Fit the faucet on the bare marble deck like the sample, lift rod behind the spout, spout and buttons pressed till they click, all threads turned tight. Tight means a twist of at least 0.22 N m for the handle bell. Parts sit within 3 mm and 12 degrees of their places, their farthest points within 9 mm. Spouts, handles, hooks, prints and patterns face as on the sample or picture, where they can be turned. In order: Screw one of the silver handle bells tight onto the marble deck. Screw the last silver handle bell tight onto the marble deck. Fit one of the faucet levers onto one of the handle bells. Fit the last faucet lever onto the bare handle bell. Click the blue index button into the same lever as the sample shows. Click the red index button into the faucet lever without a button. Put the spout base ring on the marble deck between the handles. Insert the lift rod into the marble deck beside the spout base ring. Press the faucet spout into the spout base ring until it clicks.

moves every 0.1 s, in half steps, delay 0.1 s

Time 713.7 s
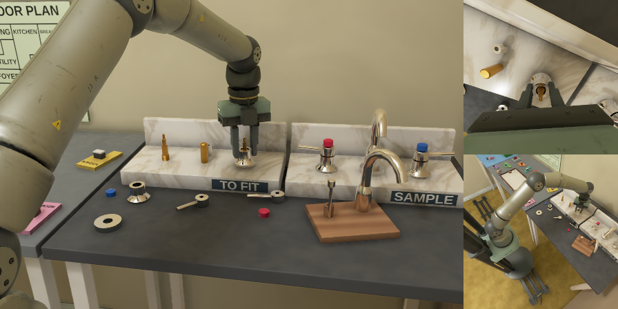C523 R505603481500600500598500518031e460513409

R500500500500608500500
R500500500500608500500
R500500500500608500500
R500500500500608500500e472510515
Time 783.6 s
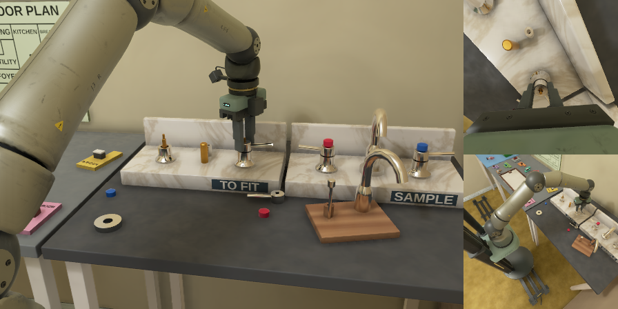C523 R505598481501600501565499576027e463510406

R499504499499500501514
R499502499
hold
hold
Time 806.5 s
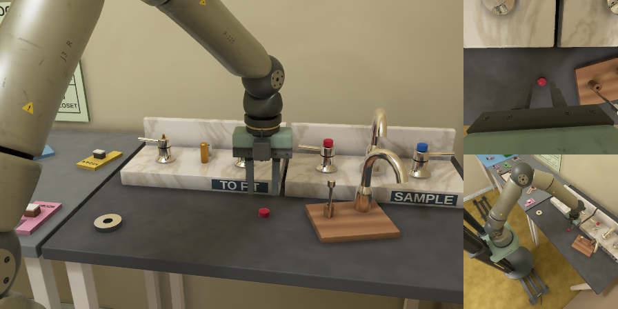C523 R513607440500600500599500488036e460494391

R500520497
R500506500
hold
hold
R500514500e499508513
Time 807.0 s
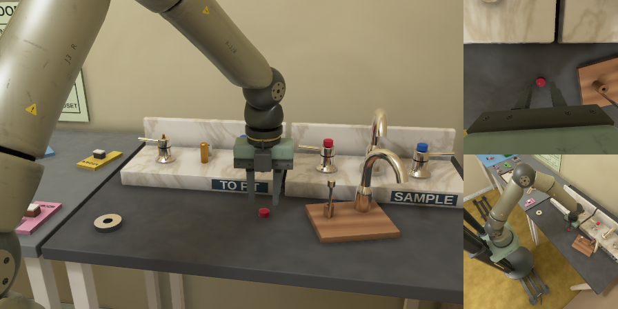C523 R514611439500600500599500489036e461496392

R500528500
R501532501
R500526500
R500516500
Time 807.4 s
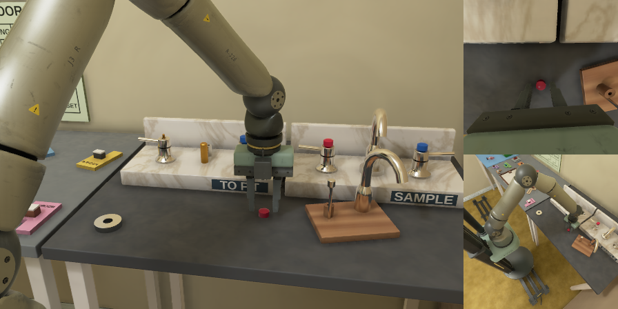C523 R514615439500600500599500488036e462498394

hold
hold
R500500500500500500464
hold
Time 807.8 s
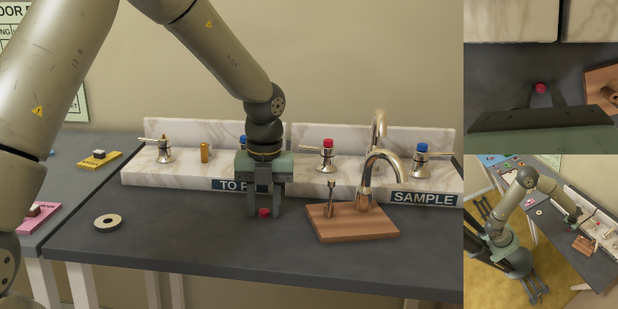C523 R514618439500600500599500488036e462499395

hold
hold
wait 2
R497482503
R492464509
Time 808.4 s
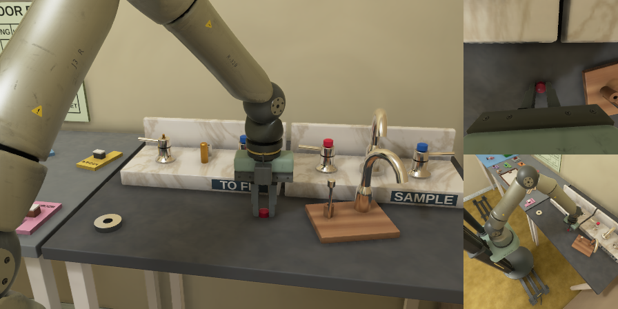C523 R514618439500600500599500489020e462499395

R472450526
R453444544
R439446555
R434450561
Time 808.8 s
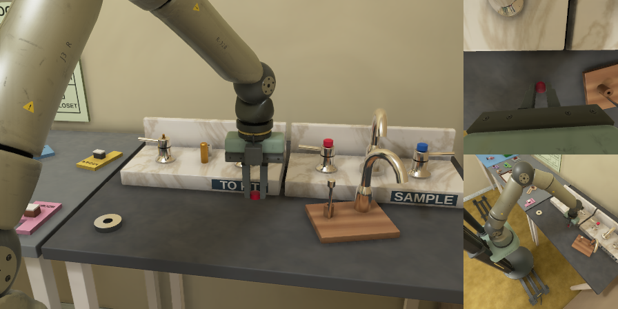C523 R508608444500600500599500488020e457495393

R431456564
R428458567
R428460567
R428464567
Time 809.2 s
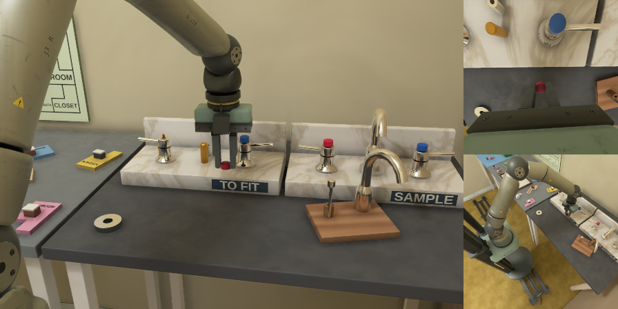C523 R495598456500600500599500488020e448493394

R427466568
R425470570
R425474570
R427478568
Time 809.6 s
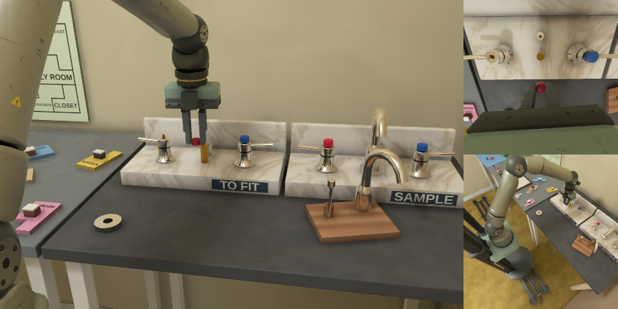C523 R476590473500600500599500488020e441495398

R428486567
R434496561
R456512544
R478522523
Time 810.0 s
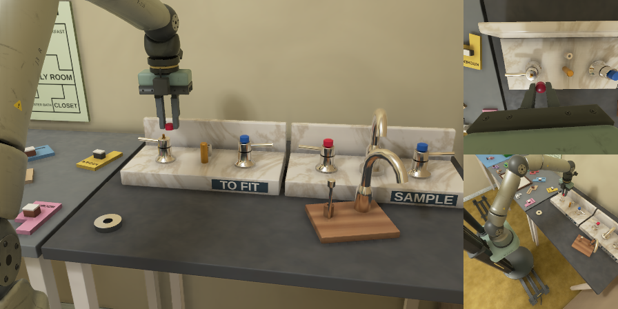C523 R461586487500600500599500488020e435501405

R492516509
hold
hold
hold
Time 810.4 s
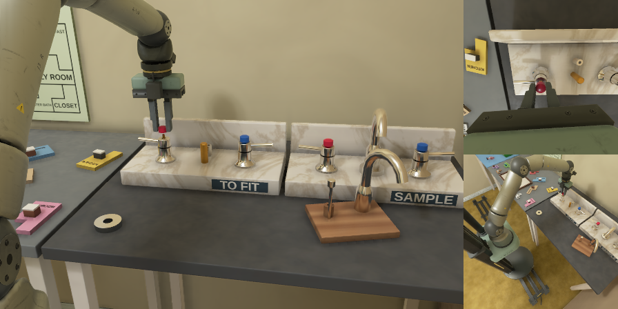C523 R457590490500600500599500488020e434503407

R500502500
R500506500
R500508500
R501510499
R500510500
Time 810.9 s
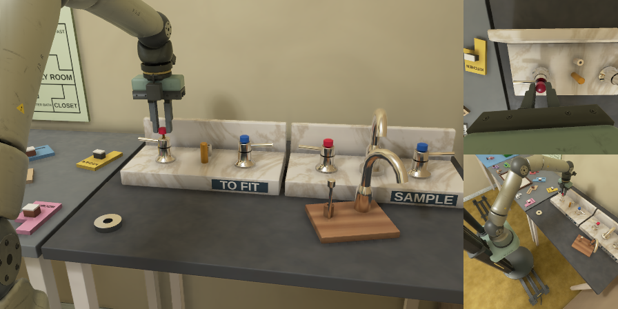C523 R457591490500600500599500489020e434504407

R501510501
R500512500
R500506500
hold
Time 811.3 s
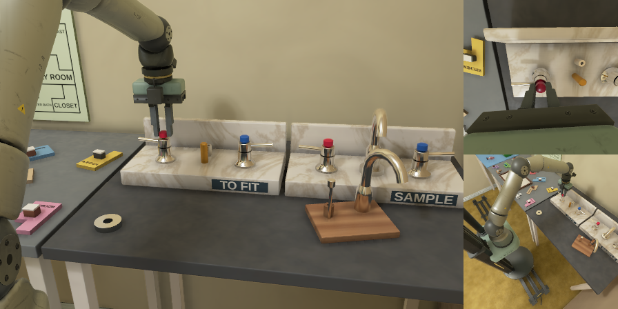C523 R458593490500600500599500489020e434504408

hold
R500510500
R500518500e493508507
R500524500
R500532500497502500500
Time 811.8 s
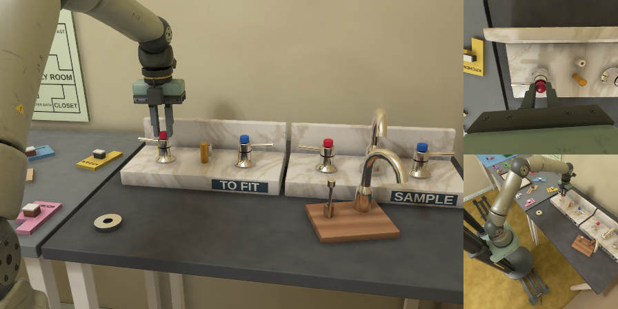C523 R458593490500600501599500489020e434504408

R500540500
R500544500
R500546500
hold
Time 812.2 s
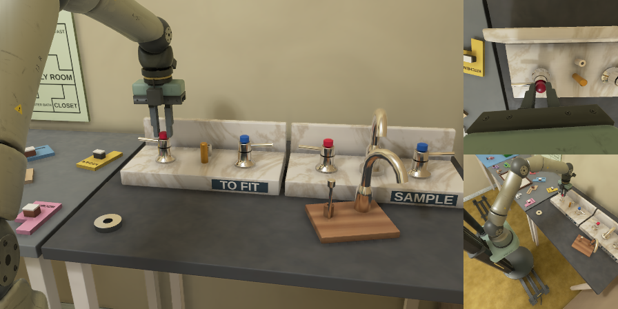C523 R458593490500600501599500488020e433505409

R500534500
R500522500
R500510500
R500498500
R500496500
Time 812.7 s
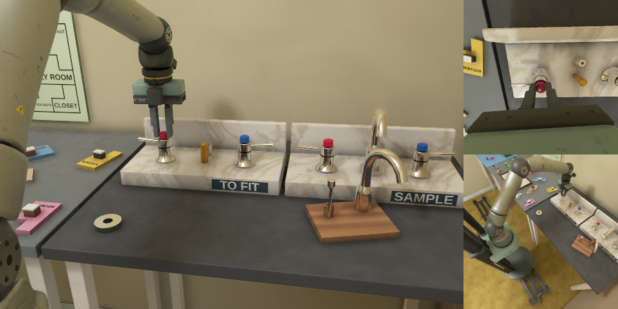C523 R458593490500600500599500488020e433505408

hold
hold
R500498500
R500500500500500500513
hold
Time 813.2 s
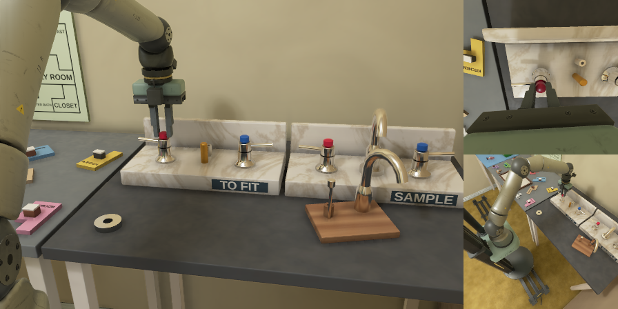C523 R458593490500600500599500488020e433505408

hold
hold
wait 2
R500484497
R496468490
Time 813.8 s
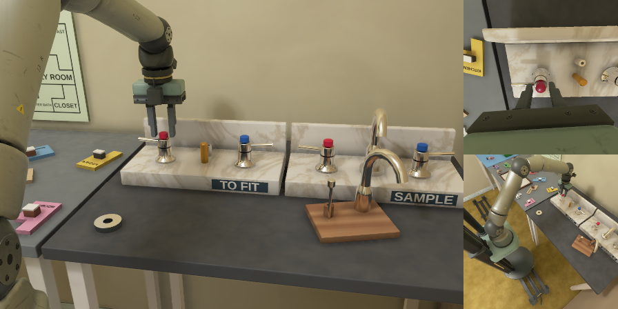C523 R458593490500600500599500488033e433505408

R486468462
R474482431500500500534
R468498412
R465512406
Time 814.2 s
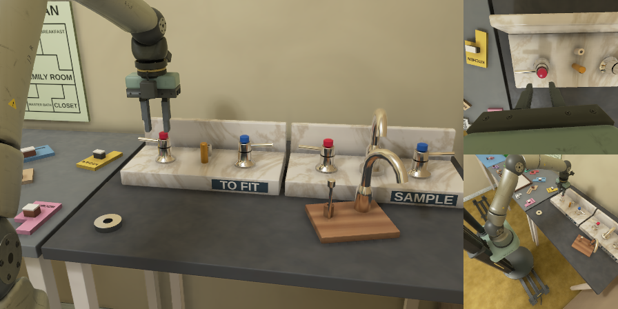C523 R455587482500600500599500488035e431497401

R466522407
R465528409
R467532410
R467536410
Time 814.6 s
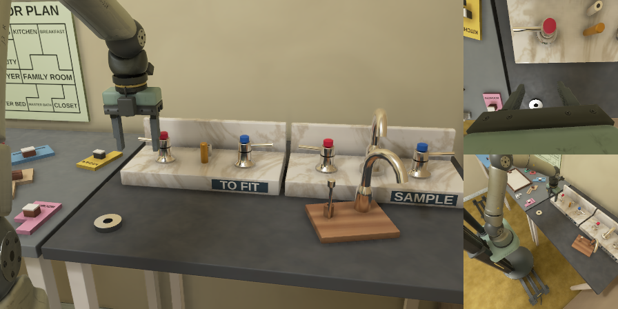C523 R447592462500600500599500488067e428486387

R467540413
R467544416
R471550423
R476552436
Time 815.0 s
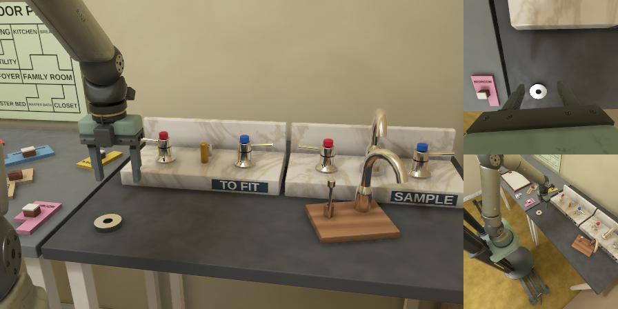C523 R440600442500600500599500488067e427481377

R485546458
R494536480
R497520494
R499506499
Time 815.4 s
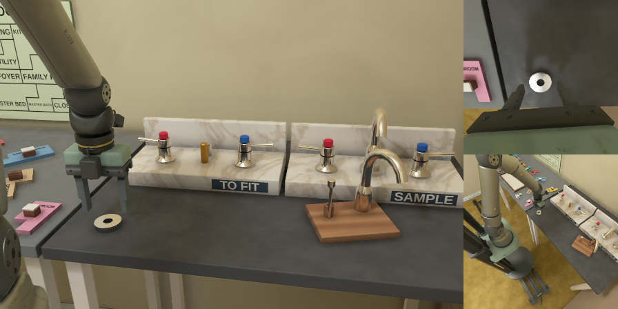C523 R437610433500600500599500488067e426481377

hold
hold
R500514500
R500526500
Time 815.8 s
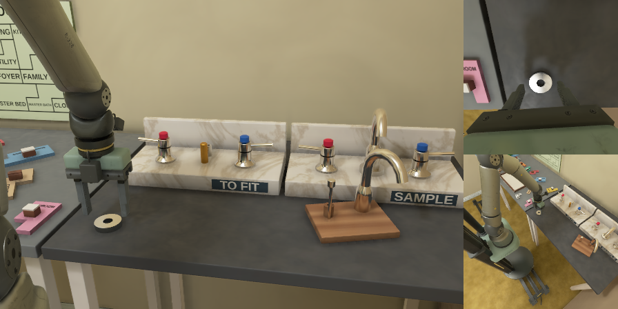C523 R437611432500600500599500488067e426481378

R500530500
R500526500e493512521
R500516500
hold
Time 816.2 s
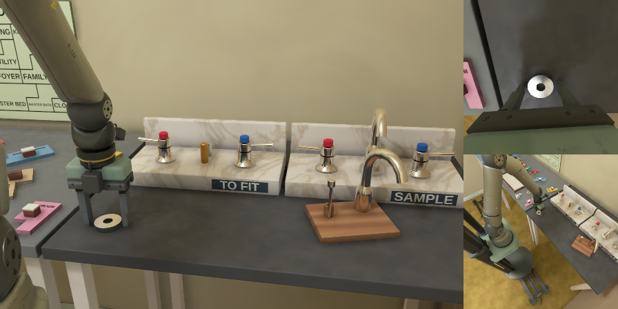C523 R437617432500600500599500488067e425484382

hold
R500500500500498500460
R500500500500498500460
R500500500500500500460
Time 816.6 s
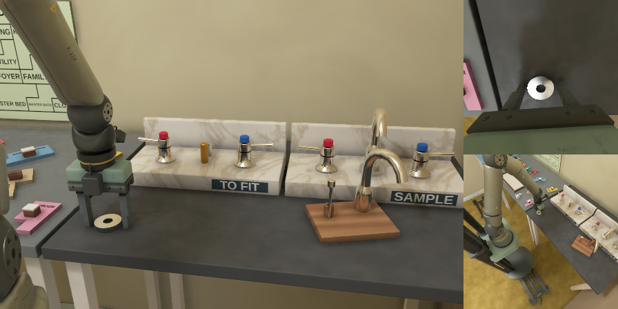C523 R437618432500600500599500488067e425484383

hold
hold
R500500500500500500460
R500500500500500500490
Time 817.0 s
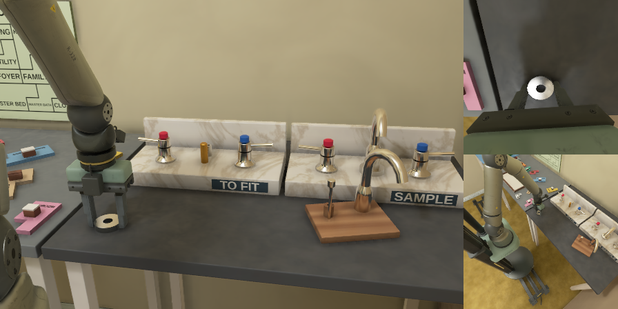C523 R437618432500600500599500488051e425484383

R500500500500500500490
R500500500500500500490
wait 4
R503484503
R507466507
R522454523
R535450542
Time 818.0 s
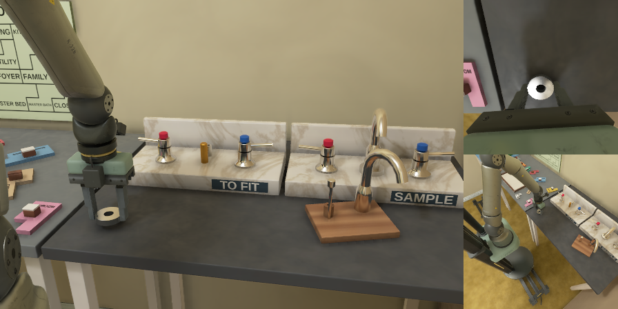C523 R438613434500600500599500488051e425483380

R548450557
R555454564
R558458566
R558462569
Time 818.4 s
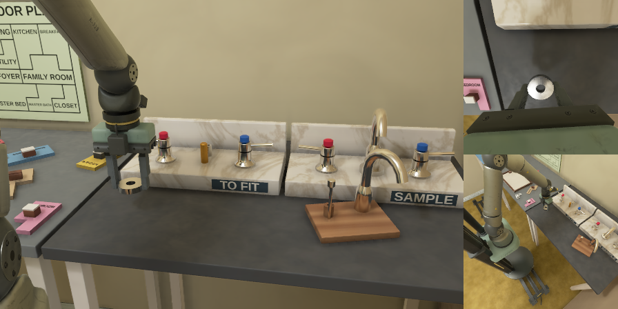C523 R448602446500600500599500488051e429483381

R560466571
R561470569
R561472569
R561474572
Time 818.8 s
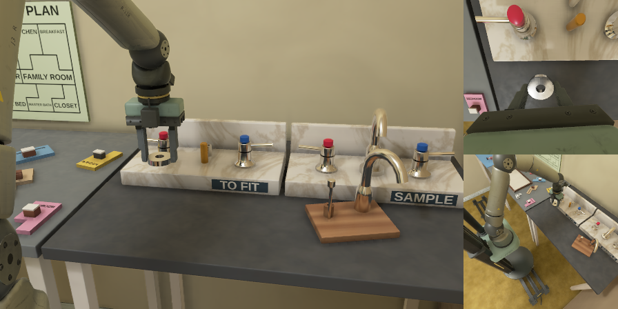C523 R462595462500600500599500488051e433488389

R563480573
R561484572
R558494569
R552504561
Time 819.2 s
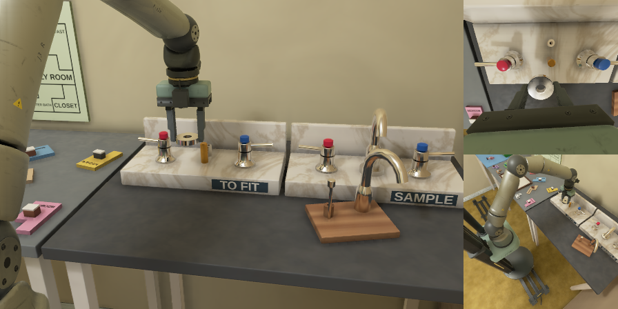C523 R473591476500600499599500488051e440497400

R535516542
R516522521
R506514508
R501506501
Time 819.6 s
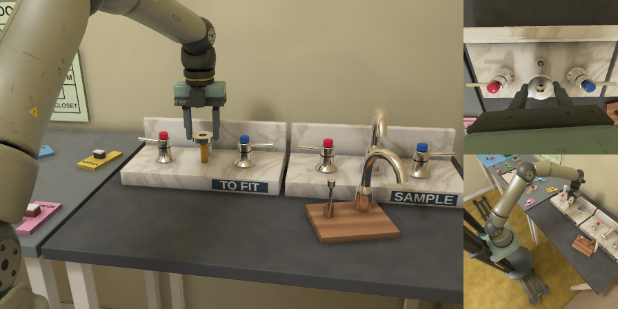C523 R481594485500600500599500488051e445506408

hold
hold
R500504500
R500510497
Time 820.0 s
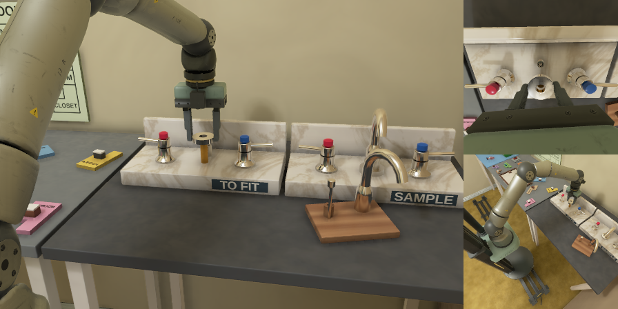C523 R481594486500600500599500488051e445506408

R500516497
R500518500
R500528500e495510511
R500538500
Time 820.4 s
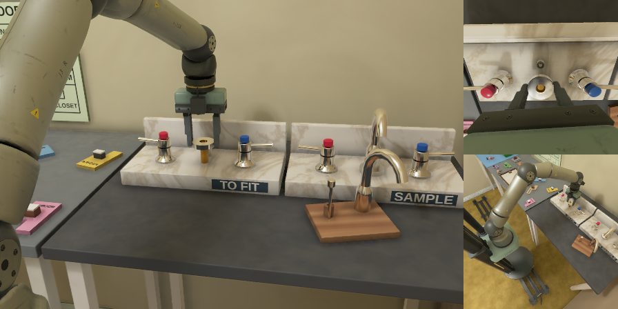C523 R481598485500600500599500488051e445507409

R500542500
R500540500
R500528500
R500516500
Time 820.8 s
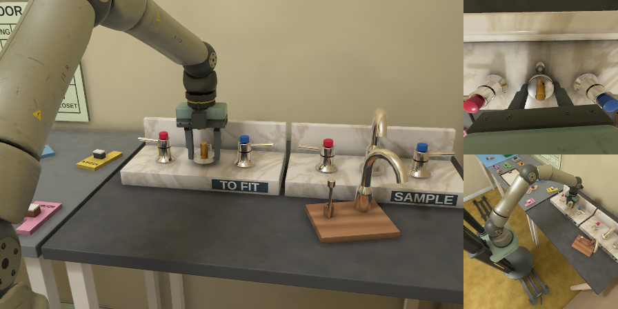C523 R481606485500600500599500488051e445510411

R500506500
hold
hold
R500500500
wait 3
R500500500500500500513
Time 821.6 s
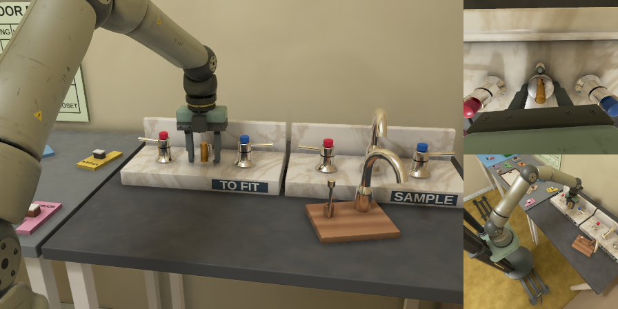C523 R481608485500600500599500488051e445511412

hold
hold
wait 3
R500480500
R500458500
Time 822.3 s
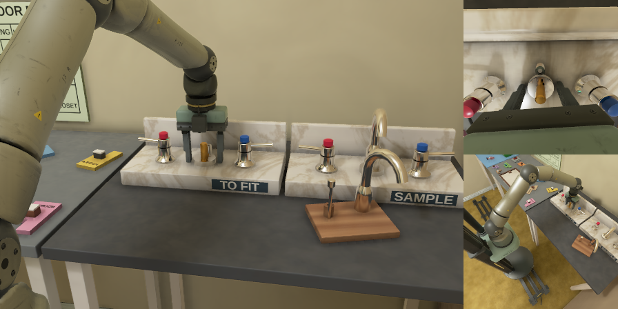C523 R481608485500600500599500488064e445511412

R504438496
R514430485
R539432465
R561444445500500500464
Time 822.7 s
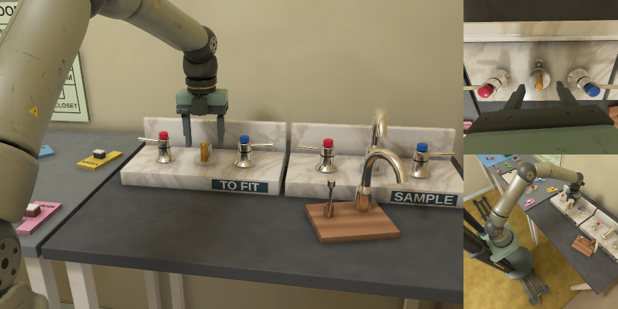C523 R483596484500600500599500488064e445505408

R575458433
R575468430
R577478430
R580484427
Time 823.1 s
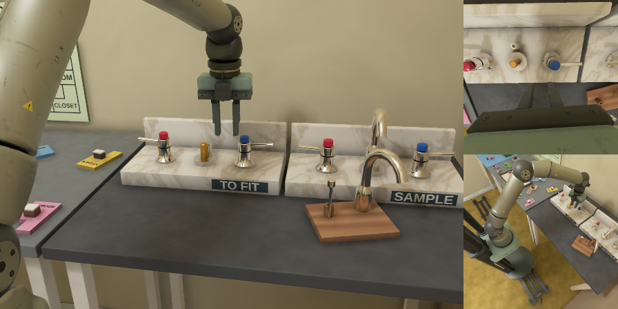C523 R496586473500600500599500488028e451498399

R580488427
R580490427
R580494427
R580498427
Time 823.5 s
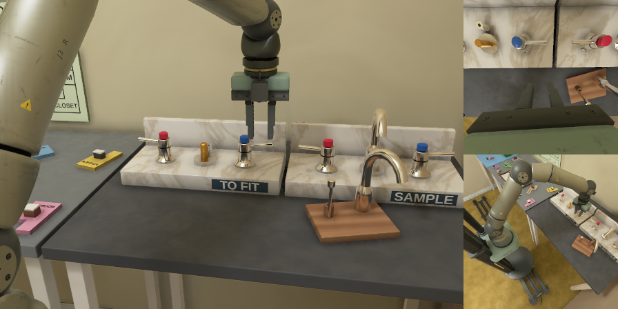C523 R515583455500600500599500488028e458494392

R579502426
R579508426e534504485
R577516430
R568524440
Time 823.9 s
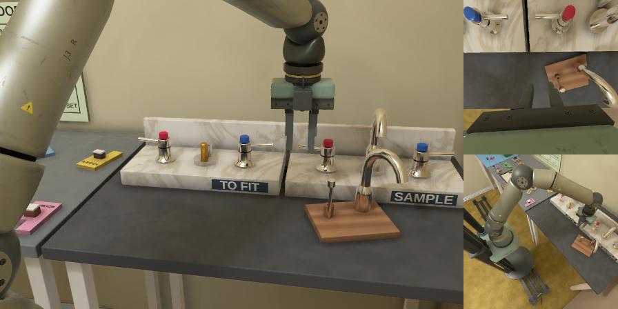C523 R533583439500600500599500488028e466494387

R547530456
R523530478
R507520493
hold
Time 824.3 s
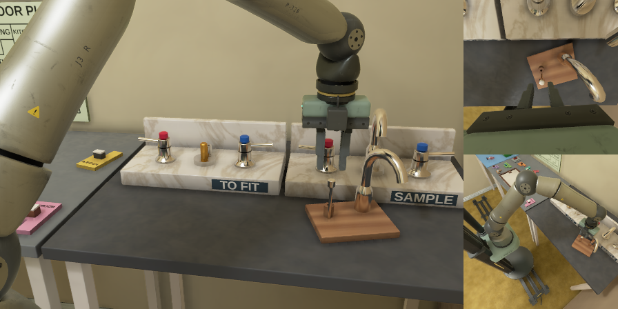C523 R544589429500600500599500488028e472496386

hold
hold
R501514501
R501528501
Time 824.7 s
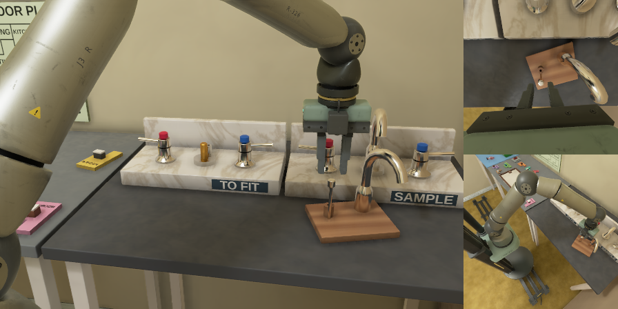C523 R544590429500600500599500488028e472497386

R500534500
R500528500
R500518500
hold
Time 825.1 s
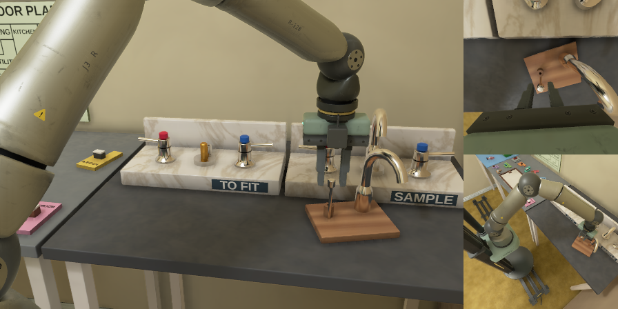C523 R544596429500600500599500488028e474499388

hold
R500500500499500499472
R500500500
hold
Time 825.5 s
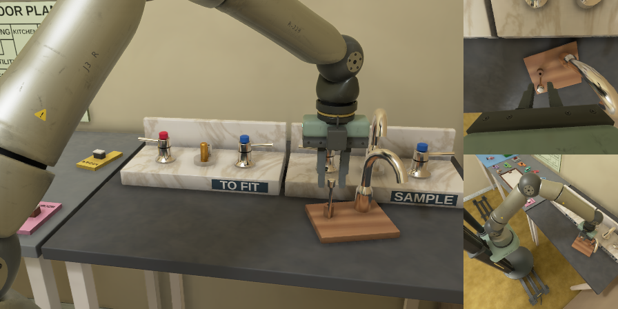C523 R544597429500600499599499488013e474499388

hold
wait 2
R500484500
R500468500501500501500
R500458500
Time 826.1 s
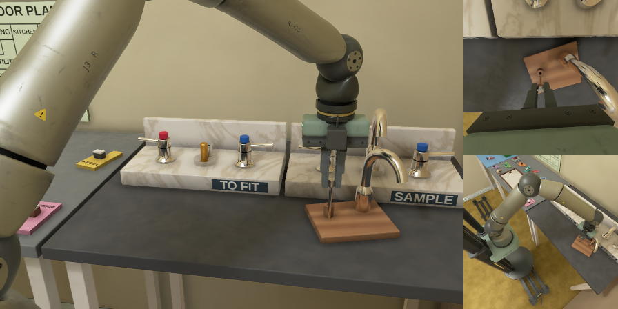C523 R544596429501600499599499488012e474498388

R499458501
R490454510
R481452523
R462454543
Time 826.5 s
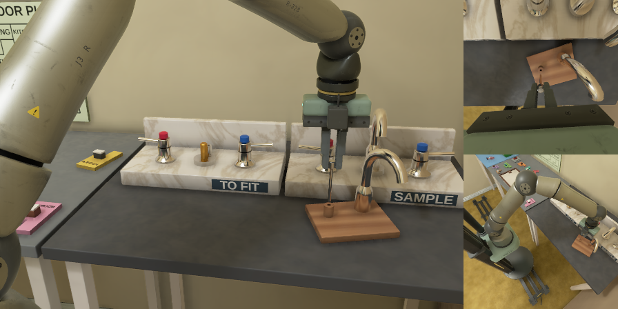C523 R543586430500600500599500488012e471496385

R445456561
R435462571
R434468575
R433474577
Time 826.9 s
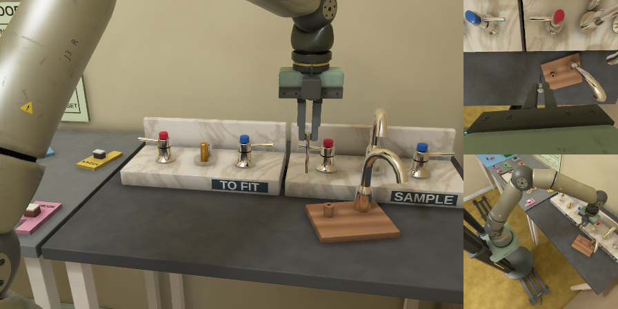C523 R533577442500600500599500488012e465493387

R431476575
R431480575
R431484575
R431490578
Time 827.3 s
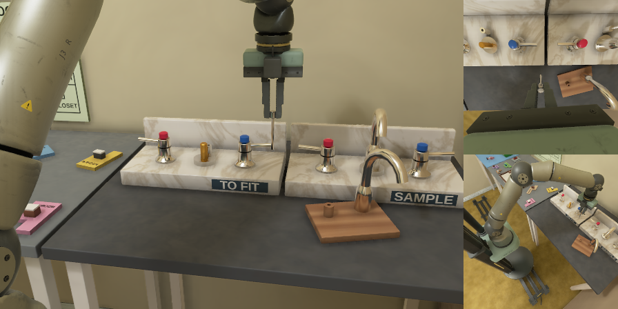C523 R517571458500600500599500488012e459494392

R431492578e471524539
R431496578
R430500580
R433508577
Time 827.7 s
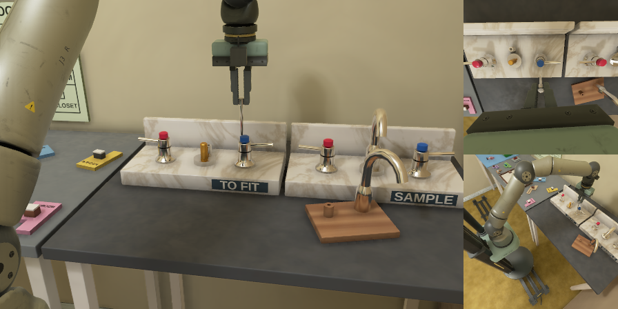C523 R502569475500600500599500488012e453500400

R433520574
R441538565
R452550554
R473550532
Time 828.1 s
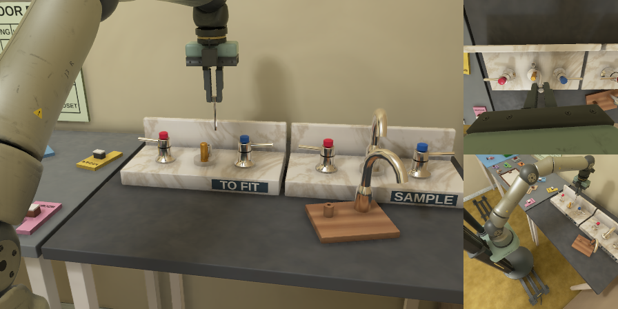C523 R487574491500600500599500488012e449509410

R489540512
R497522503
hold
hold
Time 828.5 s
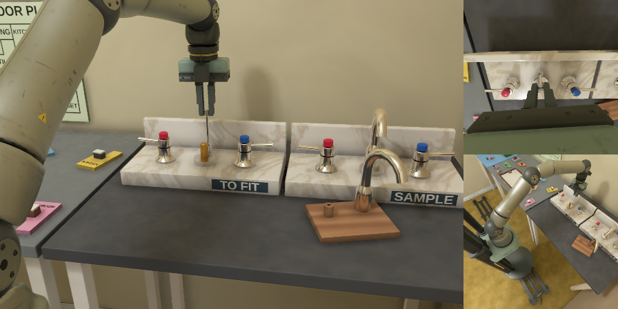C523 R483582495500600500599500488012e448513413

hold
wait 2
R501504499
R500510500
R500512500
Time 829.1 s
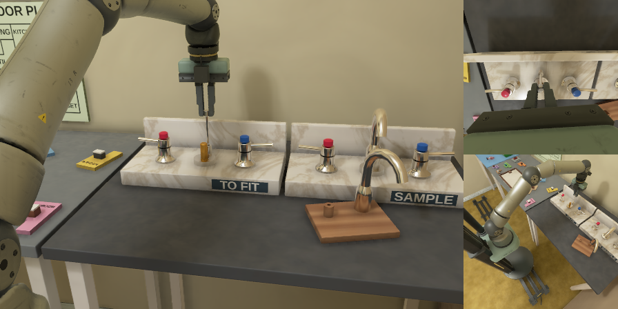C523 R483583495500600500599500488012e448513413

R500512500
R500510500
R500510500
R500512500
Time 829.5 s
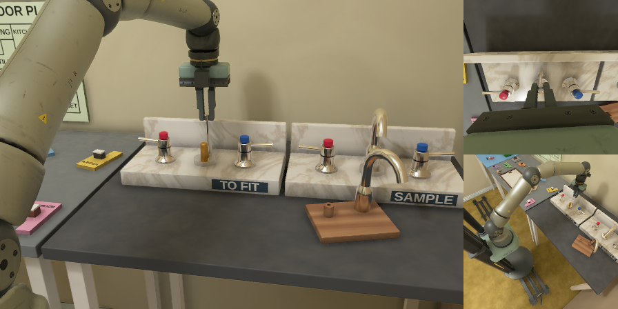C523 R483585495500600500599500488012e448513413

R500512500
R500510500
R500510500
R500512500
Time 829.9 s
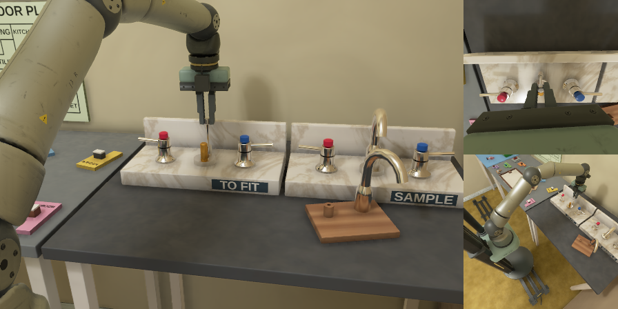C523 R483588495500600500599500488012e448514414

R500512500
R500510500
R500510500
hold
